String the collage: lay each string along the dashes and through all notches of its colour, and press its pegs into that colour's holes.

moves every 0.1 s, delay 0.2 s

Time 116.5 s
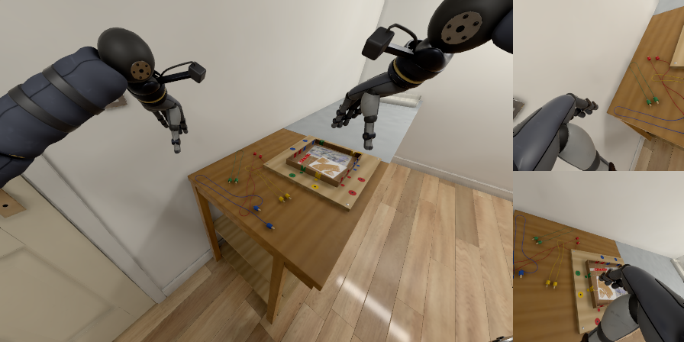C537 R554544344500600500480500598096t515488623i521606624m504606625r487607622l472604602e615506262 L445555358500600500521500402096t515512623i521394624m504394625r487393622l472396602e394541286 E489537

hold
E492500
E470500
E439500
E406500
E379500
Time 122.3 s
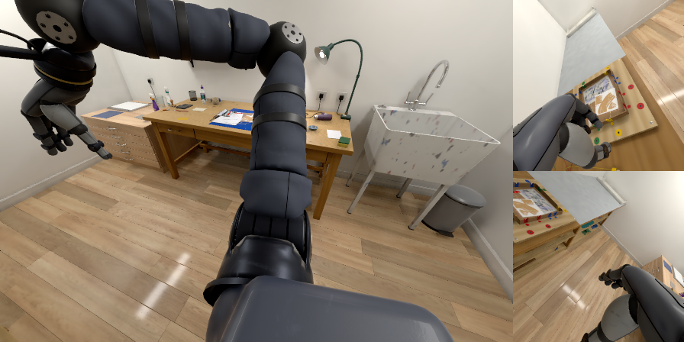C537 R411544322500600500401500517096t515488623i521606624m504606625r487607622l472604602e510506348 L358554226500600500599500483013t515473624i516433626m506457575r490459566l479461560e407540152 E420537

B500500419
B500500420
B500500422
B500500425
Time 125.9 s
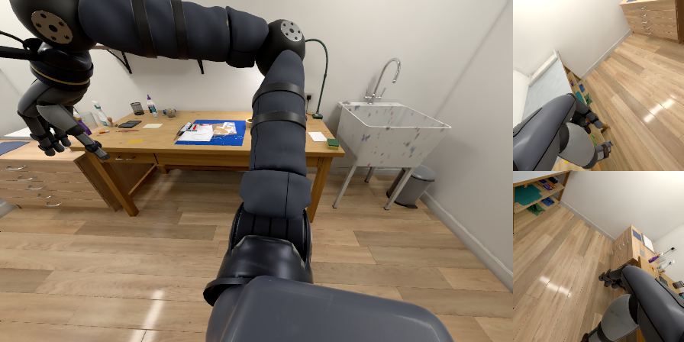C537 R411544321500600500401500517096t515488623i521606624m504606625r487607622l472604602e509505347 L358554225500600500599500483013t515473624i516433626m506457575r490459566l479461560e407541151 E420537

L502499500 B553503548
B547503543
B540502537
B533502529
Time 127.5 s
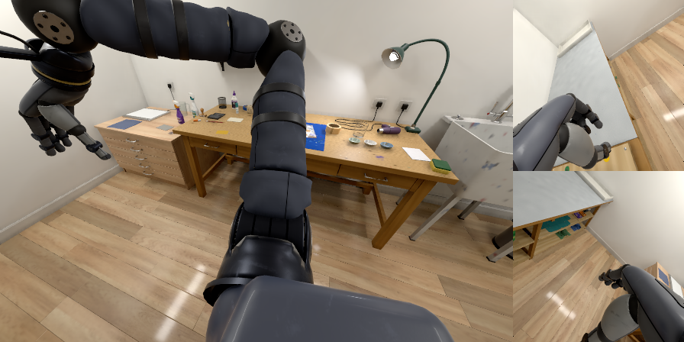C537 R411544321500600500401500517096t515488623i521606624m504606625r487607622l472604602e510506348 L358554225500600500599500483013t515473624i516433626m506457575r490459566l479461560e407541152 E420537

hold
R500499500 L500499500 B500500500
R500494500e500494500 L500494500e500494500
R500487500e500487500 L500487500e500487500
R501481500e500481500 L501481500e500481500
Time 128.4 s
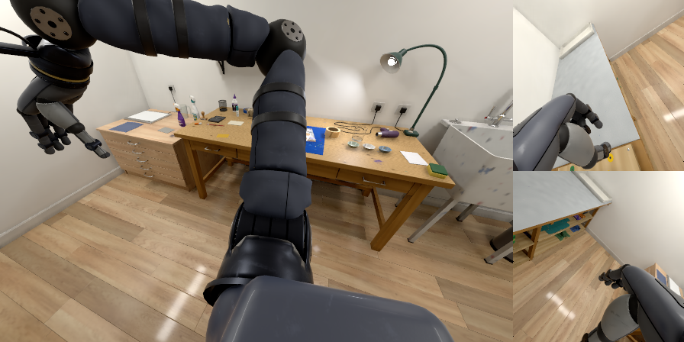C537 R411543321500600500401500517096t515488623i521606624m504606625r487607622l472604602e509507347 L358553225500600500599500483013t515473624i516433626m506457575r490459566l479461560e407541152 E420537

R500480500e500480500 L500480500e500480500
R500479500e500480500 L500480499e500480500
R500480500e500480500 L500480500e500480500
R500481500e500480500 L500482500e500481499
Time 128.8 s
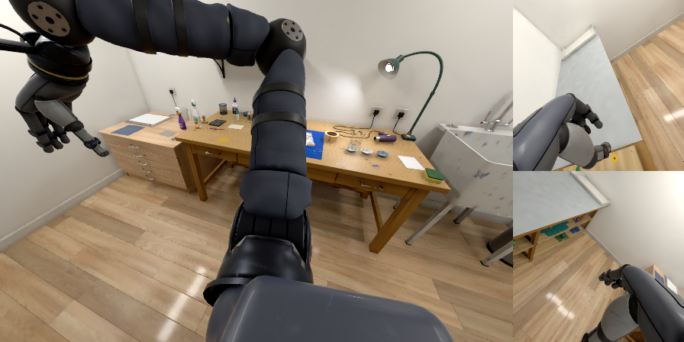C537 R411542321500600500401500517096t515488623i521606624m504606625r487607622l472604602e510506347 L358552225500600500599500483013t515473624i516433626m506457575r490459566l479461560e407541153 E420537

R500481500e500480500 L500481500e500481500
R500481500e500480500 L500480500e500481500
R500481499e500480501 L500480500e500480500
R500483499e500481501 L501483500e500481498
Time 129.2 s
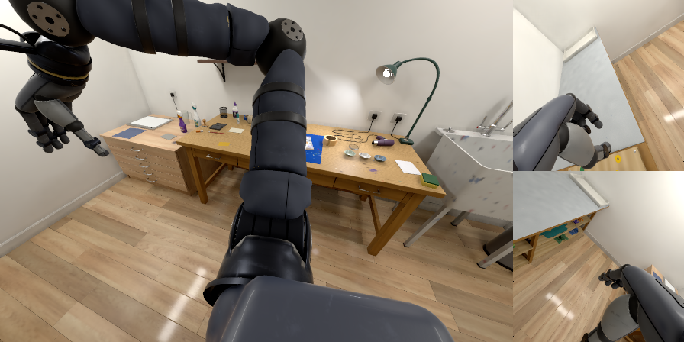C537 R411542321500600500401500517096t515488623i521606624m504606625r487607622l472604602e509506347 L358552225500600500599500483013t515473624i516433626m506457575r490459566l479461560e407541152 E420537

R500488500e500484502 L501488499e500485498
R500494500
L499499500
R500500500
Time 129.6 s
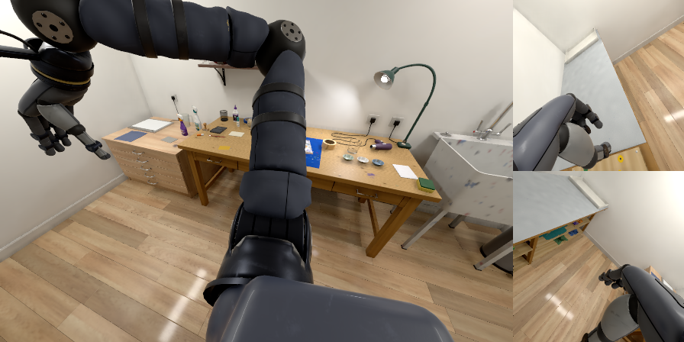C537 R411544321500600500401500517096t515488623i521606624m504606625r487607622l472604602e509506348 L358554225500600500599500483013t515473624i516433626m506457575r490459566l479461560e407541152 E420537

hold
hold
hold
E511501
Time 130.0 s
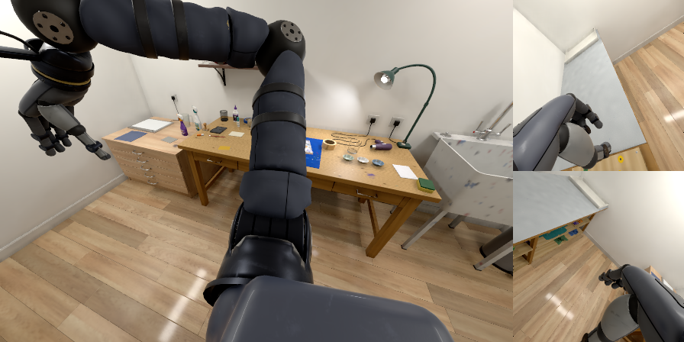C537 R411544321500600500401500517096t515488623i521606624m504606625r487607622l472604602e509506348 L358554225500600500599500483013t515473624i516433626m506457575r490459566l479461560e407541152 E420537

E532501
E561502
E591503
E618504
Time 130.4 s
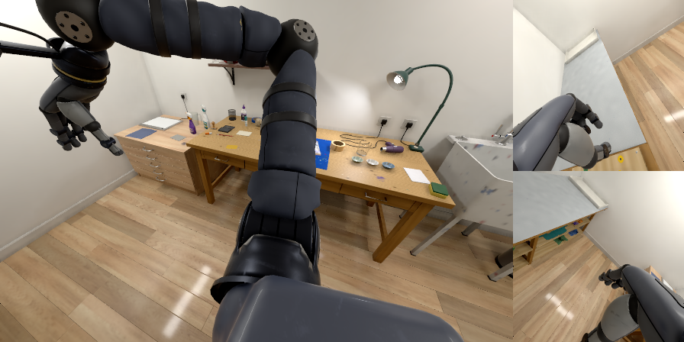C537 R418544328500600500403500524096t515488623i521606624m504606625r487607622l472604602e518506347 L358554236500600500597500476013t515473624i516433626m506457575r490459566l479461560e401541159 E424537

E639504
E655504
E663505
E664505
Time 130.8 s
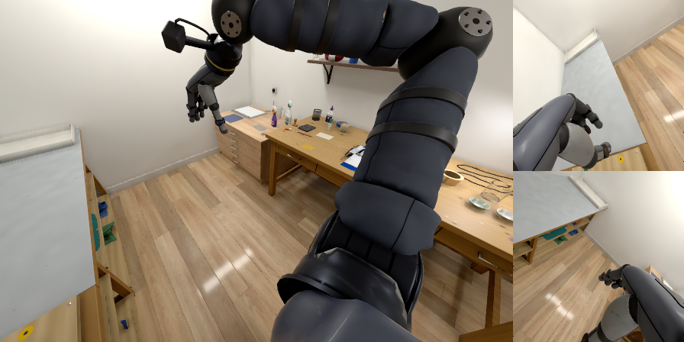C538 R478543354500600500428500569096t515488623i521606624m504606625r487607622l472604602e575505322 L381554304500600500572500431013t515473624i516433626m506457575r490459566l479461560e380540217 E454538

E657505
E643504
E623504
E597503
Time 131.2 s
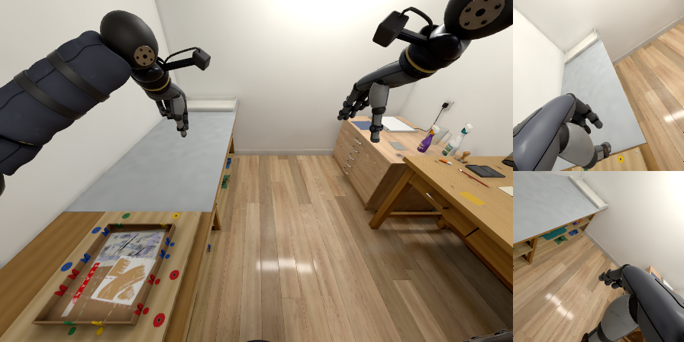C539 R566543338500600500490500599096t515488623i521606624m504606625r487607622l472604602e617505250 L459553363500600500510500401013t515473624i516433626m506457575r490459566l479461560e401540297 E495539

E566502
hold
hold
hold
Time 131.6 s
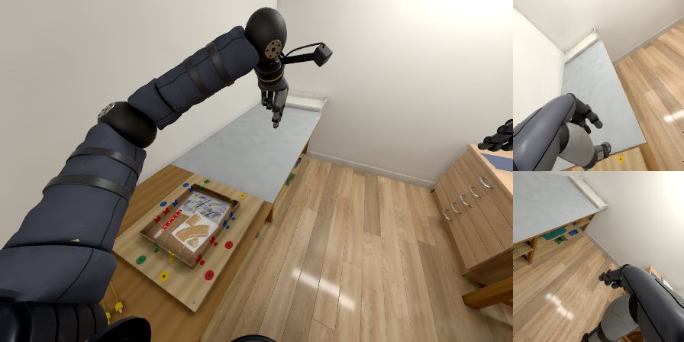C540 R604543302500600500531500595096t515488623i521606624m504606625r487607622l472604602e616505201 L516553368500600500470500405013t515473624i516433626m506457575r490459566l479461560e437540330 E518540

hold
hold
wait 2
L488506496499498500500
L476512492497495499500
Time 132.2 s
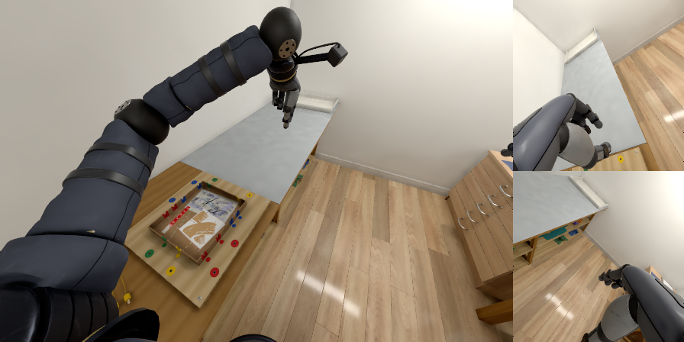C540 R606543299500600500533500594096t515488623i521606624m504606625r487607622l472604602e616505197 L521553367500600500467500406013t515473624i516433626m506457575r490459566l479461560e440540332 E520540

L464518489495492499500
L456522486494490499500
L454523485494490499500
L454523485494491499500e457515488
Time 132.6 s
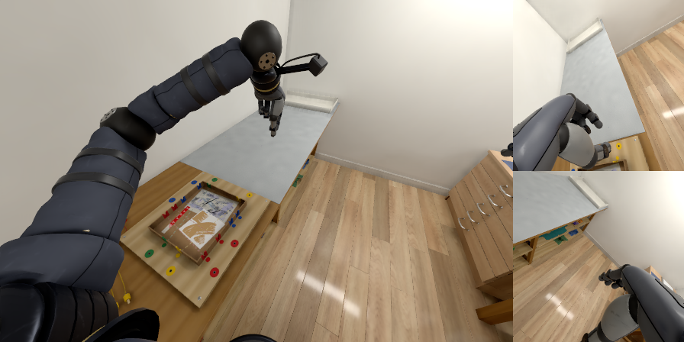C540 R606543299500600500533500594096t515488623i521606624m504606625r487607622l472604602e615505197 L509559363501600495475496403013t515473624i516433626m506457575r490459566l479461560e432543331 E520540

L454524484494491498500e456514484
L454524484494490498500e455513480
L453524484494490498500
L453523485494490498500
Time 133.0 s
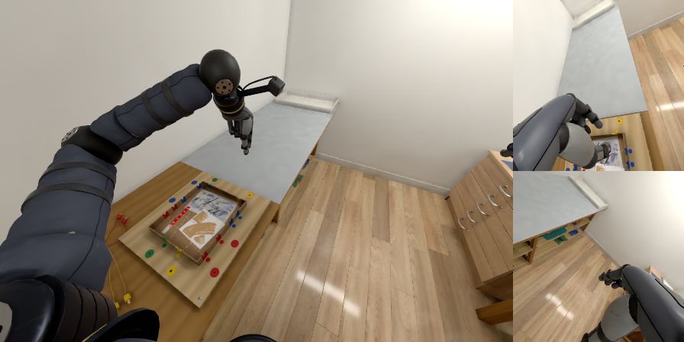C540 R606543299500600500533500594096t515488623i521606624m504606625r487607622l472604602e616505197 L489570356506599487489488401013t515473624i516433626m506457575r490459566l479461560e412551326 E520540

L453523485494491498500
L454524484494491498500
L454524484494491497500
L454523485495491497500
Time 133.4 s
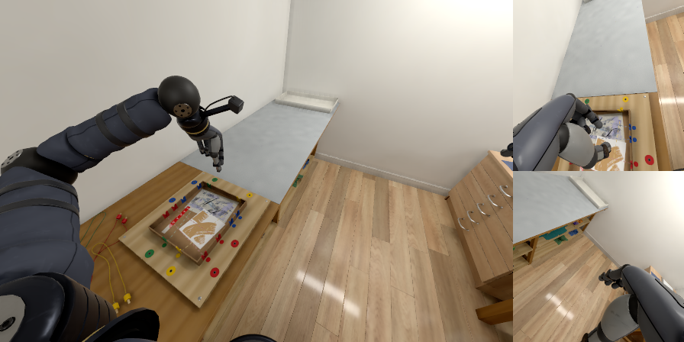C540 R606543299500600500533500594096t515488623i521606624m504606625r487607622l472604602e616505197 L468580349512597480504480402013t515473624i516433626m506457575r490459566l479461560e393556313 E520540

L453523485495490498500
L453523484496489498500
L454523484496489500500
L454523483496488502500
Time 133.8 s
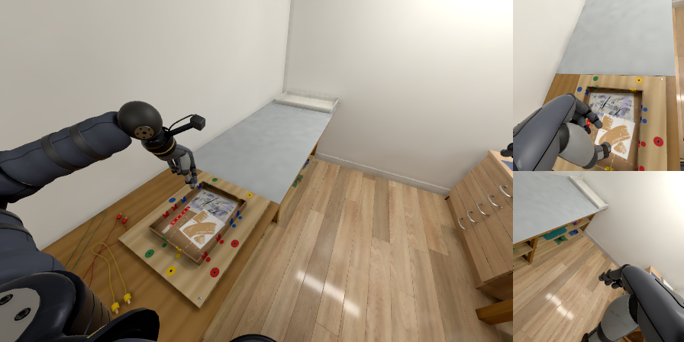C540 R606543299500600500533500594096t515488623i521606624m504606625r487607622l472604602e616505197 L448591341520595475517472406013t515473624i516433626m506457575r490459566l479461560e376557293 E520540

L454522484497487503500
L454522484497486505500e490491459
L454522484496485507500e494494467
L455521484496485508500
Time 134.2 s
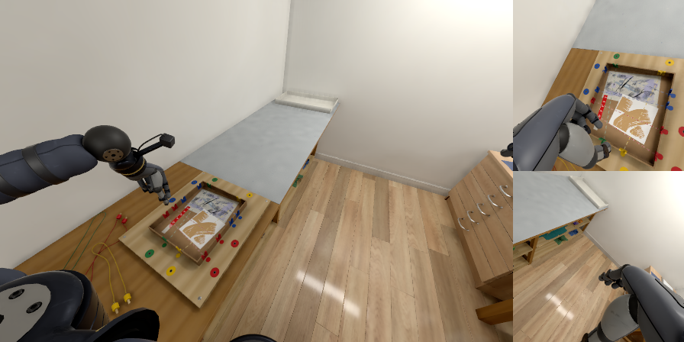C540 R606543299500600500533500594096t515488623i521606624m504606625r487607622l472604602e616505198 L428601334522594474535468412013t515473624i516433626m506457575r490459566l479461560e367552271 E520540

L458520485496485509500
L460519486495485510500
L462517487495485511500
L463517487494485510500
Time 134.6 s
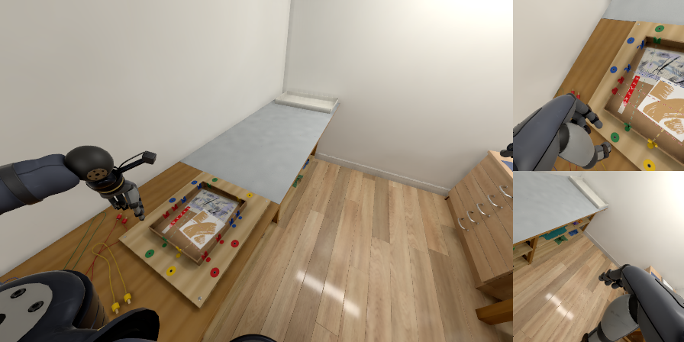C540 R606543299500600500533500594096t515488623i521606624m504606625r487607622l472604602e616505198 L408610327517595473558468425013t515473624i516433626m506457575r490459566l479461560e366549258 E520540

L463517487493485510500
L462517488493486510500
L462517488493486510500
L462518487492486509500
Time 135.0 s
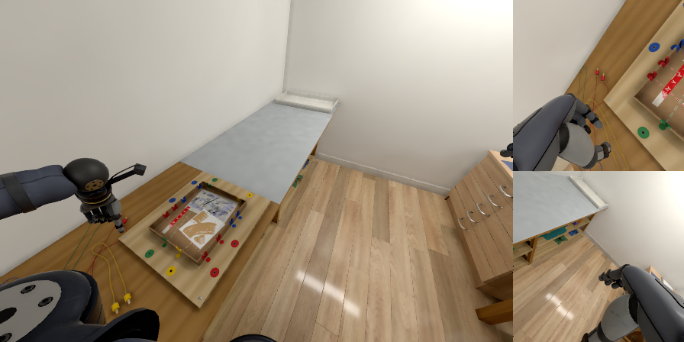C540 R606543299500600500533500594096t515488623i521606624m504606625r487607622l472604602e616505198 L391618321509594467578472444013t515473624i516433626m506457575r490459566l479461560e366546255 E520540

L462518487491486508500e500502506
L462518488491486508500e500505509
L462518488491486507500
L461518488490486507500
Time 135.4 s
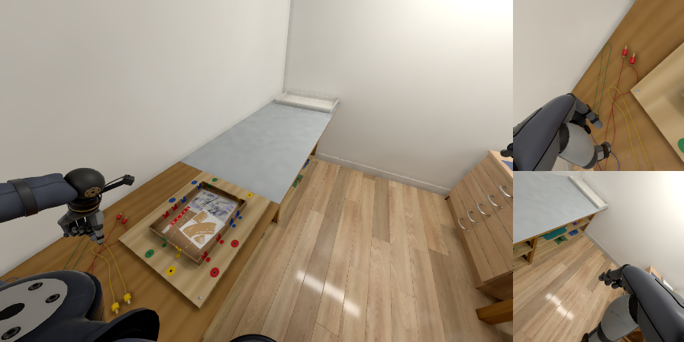C540 R606543299500600500533500594096t515488623i521606624m504606625r487607622l472604602e616504197 L374626315506590457591477466013t515473624i516433626m506457575r490459566l479461560e366545257 E520540

L460518488489486506500
L460518488489486506500
L464519489489487506500
L468520490488488506500
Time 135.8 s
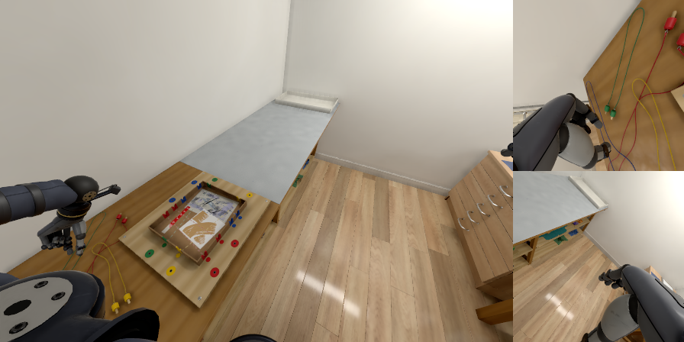C540 R606543299500600500533500594096t515488623i521606624m504606625r487607622l472604602e616505197 L357633309509583444598483490013t515473624i516433626m506457575r490459566l479461560e366547263 E520540

L474521493487490507500
L479522495486491507500
L483522496486492506500
L487520497487493505500
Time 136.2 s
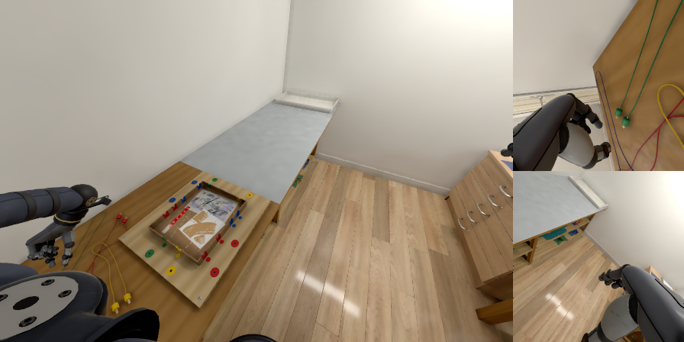C540 R606543299500600500533500594096t515488623i521606624m504606625r487607622l472604602e616505198 L344642304513571431599492510013t515473624i516433626m506457575r490459566l479461560e368554274 E520540

L493512498492496504500
hold
L499499499
hold
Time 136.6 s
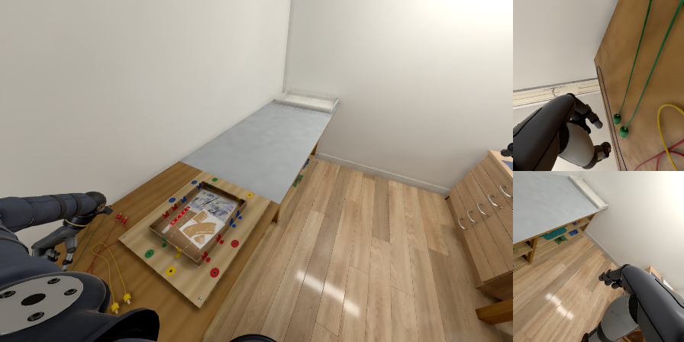C540 R606543299500600500533500594096t515488623i521606624m504606625r487607622l472604602e616505197 L339649302515561422598500519013t515473624i516433626m506457575r490459566l479461560e373564286 E520540

L500501500
L501510500
L502518499
L503521499
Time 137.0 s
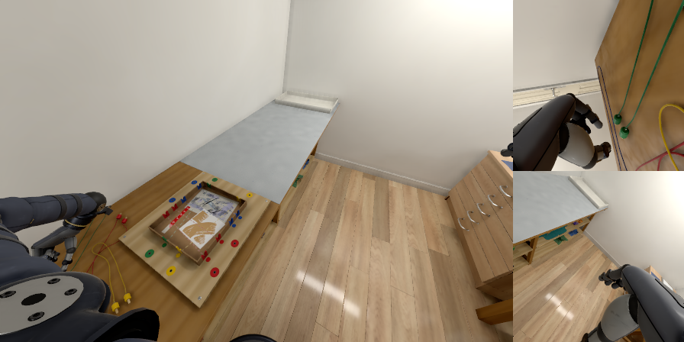C540 R606543299500600500533500594096t515488623i521606624m504606625r487607622l472604602e616505198 L339649303515561422598500519013t515473624i516433626m506457575r490459566l479461560e373565287 E520540

L503519499t500496500i500505500
L502513500t500495500i500506500
Lt500495500i500507499
Lt500496500i501507499
